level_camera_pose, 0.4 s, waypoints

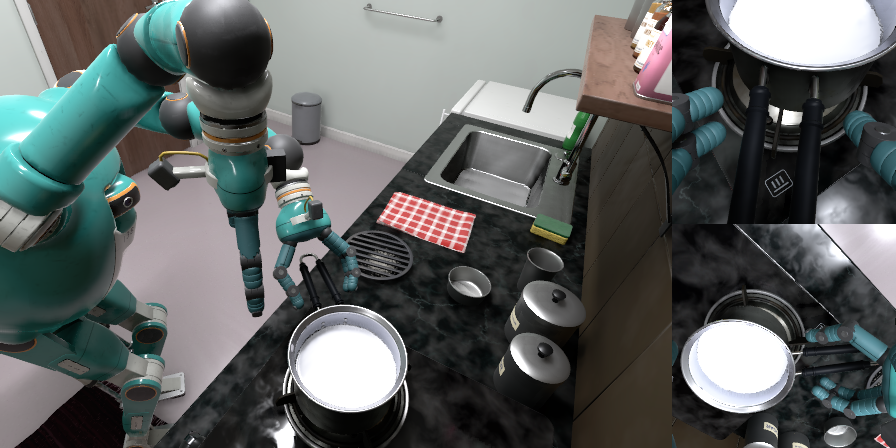R -83 319 332, 0 100 0, -27 0 96, 126, tips 0 -75 146, 12 74 147, -12 74 147. L 11 465 407, 35 62 -70, -90 2 -43, 72, tips 0 45 146, 12 -44 146, -12 -44 146. Camera 670, 4 63 78, 100 -7 0
R479580333500600500473500596126t500500500i500500500m500500500 L503616352535562430410502457072t500500500i500500500m500500500

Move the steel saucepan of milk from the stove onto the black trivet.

L504625350536559428410502457042t500484500i500516500m500516500
